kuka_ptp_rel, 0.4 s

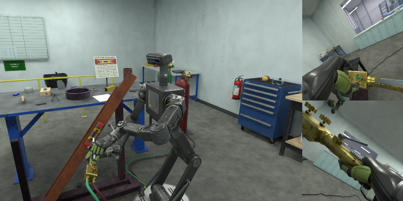R joints 28 3 -61 64 -78 -50 112, 601 25 833, 81 8 -58, 58 0 81, 0, tips 76 59 100, 20 34 82, 6 28 75, -8 25 73, -19 25 74. L joints 78 45 -98 116 13 -84 107, 552 187 972, 41 3 -91, -85 -34 -40, 25, tips 15 -19 125, 15 -75 126, 6 -43 74, -10 -40 66, -22 -39 59. Torso joints 465. Base. Camera 700 1199 1606, -42 -86 -29, -90 43 1

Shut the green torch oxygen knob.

L: PTP_REL {A1 -0.09, A2 -0.58, A3 0.13, A4 -0.27, A5 0.27, A6 -1.85, A7 0.11}
L: GRIP(25.1)
